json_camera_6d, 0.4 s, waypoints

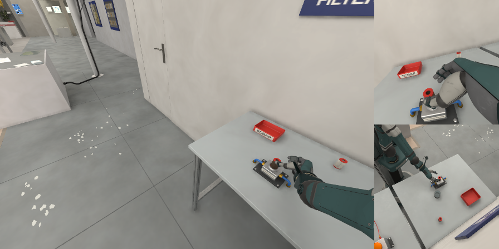R 418 157 623, -20 -2 98, 97 -15 20, 52, tips 15 13 125, 21 79 125, 4 80 126. Base. Camera 626, 0 -80 -61
{"arm": {"position": [0.418, 0.157, 0.623], "rotation": [-0.147, -0.988, -0.049, 0.968, -0.154, 0.199], "gripper": 0.052, "thumb": [0.015, 0.013, 0.125], "index": [0.021, 0.079, 0.125], "middle": [0.004, 0.080, 0.126]}, "base": [0.000, 0.000, 0.000]}

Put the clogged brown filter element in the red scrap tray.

{"arm": {"position": [0.411, 0.174, 0.664], "rotation": [-0.161, -0.986, -0.052, 0.961, -0.168, 0.219], "gripper": 0.045, "thumb": [0.015, 0.018, 0.125], "index": [0.021, 0.075, 0.125], "middle": [0.004, 0.076, 0.125]}, "base": [0.000, 0.000, 0.000]}
